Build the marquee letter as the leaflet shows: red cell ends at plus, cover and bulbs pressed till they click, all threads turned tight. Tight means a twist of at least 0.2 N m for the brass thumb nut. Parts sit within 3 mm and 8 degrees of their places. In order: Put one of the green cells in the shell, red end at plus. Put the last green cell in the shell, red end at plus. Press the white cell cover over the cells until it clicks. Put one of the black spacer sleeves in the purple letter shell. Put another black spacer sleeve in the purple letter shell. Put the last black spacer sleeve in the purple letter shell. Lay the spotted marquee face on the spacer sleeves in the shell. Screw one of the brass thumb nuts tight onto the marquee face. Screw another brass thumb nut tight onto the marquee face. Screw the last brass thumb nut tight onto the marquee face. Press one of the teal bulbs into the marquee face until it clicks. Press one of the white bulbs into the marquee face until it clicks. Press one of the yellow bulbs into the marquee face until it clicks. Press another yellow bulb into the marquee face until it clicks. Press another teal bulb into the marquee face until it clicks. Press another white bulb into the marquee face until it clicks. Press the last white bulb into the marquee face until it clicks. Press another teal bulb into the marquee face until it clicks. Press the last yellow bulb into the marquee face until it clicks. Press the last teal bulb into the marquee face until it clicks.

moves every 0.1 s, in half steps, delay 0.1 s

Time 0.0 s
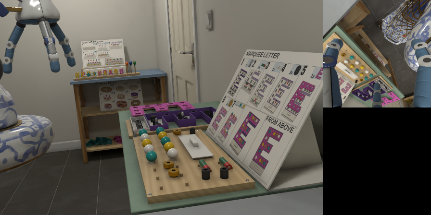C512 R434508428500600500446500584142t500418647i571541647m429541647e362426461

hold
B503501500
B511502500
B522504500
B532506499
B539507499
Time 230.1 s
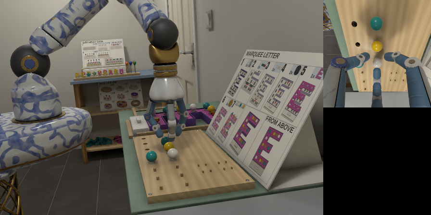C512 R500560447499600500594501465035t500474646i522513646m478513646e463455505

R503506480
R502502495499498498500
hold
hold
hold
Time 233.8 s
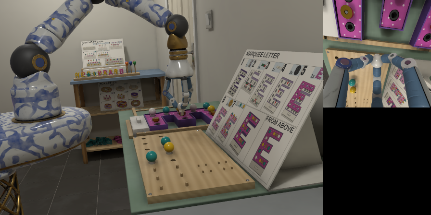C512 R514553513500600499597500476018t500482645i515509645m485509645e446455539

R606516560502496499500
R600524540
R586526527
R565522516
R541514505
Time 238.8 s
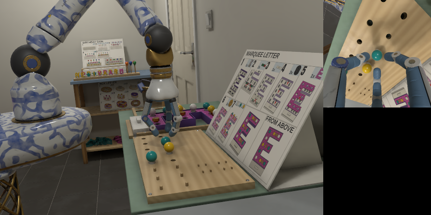C512 R497562467500600500598500522035t500474647i522513646m478513647e454448512

R500508500
R500516500
R500522500
R500524500t500504500i498499500m502499500
R500522500t500506500i496498500m504498500
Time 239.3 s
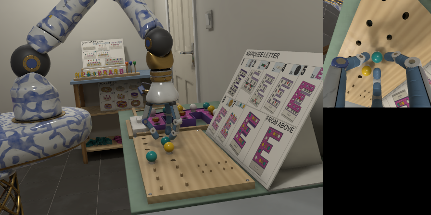C512 R497565467499600500598501522035t500474647i522513646m478513647e456449512

R500516500t500506500m504498500
R500508500t500505500i496498500m504498500
Ri496498500m504498500
Rt500504498i496497498m505497498
Rt500512494i487492493m514492492
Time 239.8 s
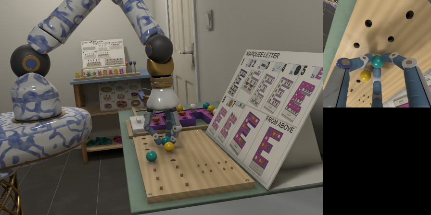C512 R497568467499600500598501522024t500481647i518511647m482510647e458450511

Rt500518490i480488487m520488487
R500498500t500516492i482489489m518489489
R500488500t500516492i481488488m519489489
R500476500t500518490i478487486m521488486
R501458502e477482512
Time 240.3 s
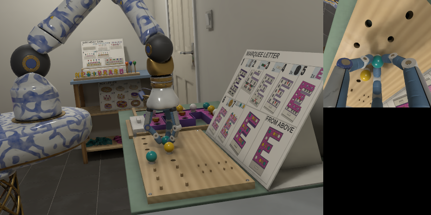C512 R497568467499600500598500522019t500483646i516510645m485509645e457450512

R502444508e470478516
R506446524t500518490i477486485m522487486e468478521
R513458545500502500500t500519490e469484527
R522476572500506500500e474494541
R528488596500508500500e478504552
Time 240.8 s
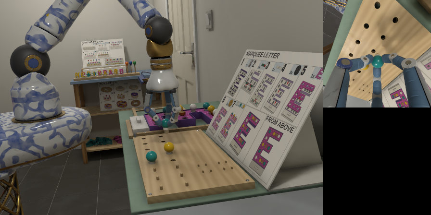C512 R498556472500600500598500521019t500483645i516510645m485509645e450445516

R531496610500508500500
R533500618501508502500
R534500620501508502500
R534502620502508499500
R534506620502510499500e490530555
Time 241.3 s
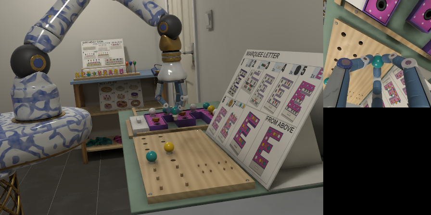C512 R506554501499600499599501514019t500483645i516510645m485509645e445448531

R533512618502510499500e496538556
R528520605502508499500
R525526591502506499500
R517522563
R512514539502502499500
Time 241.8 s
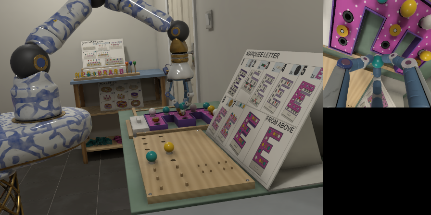C512 R514558529499600499600501506019t500483645i516510645m485509645e444457544

R504506516
R502502504
hold
hold
R498502496502500499500
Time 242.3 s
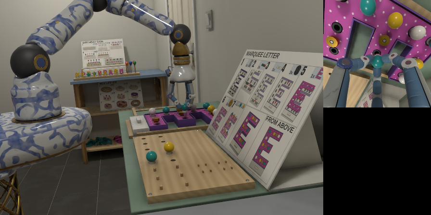C512 R515560535500600500600500505019t500483645i516510645m485509645e445459545

R497506495504500500500
R498512496
R499516498
R500518500
R500516500t500518490i477485484
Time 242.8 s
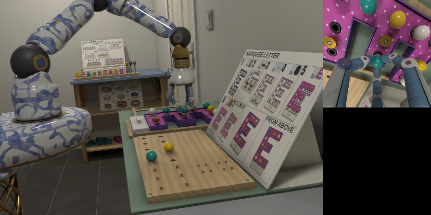C512 R515563534500600502600500505019t500483645i516510645m485509645e446460545

R500514500
R499516498
R499516498
R500518500
R500518500500500500500t500519490i476485483m523487485
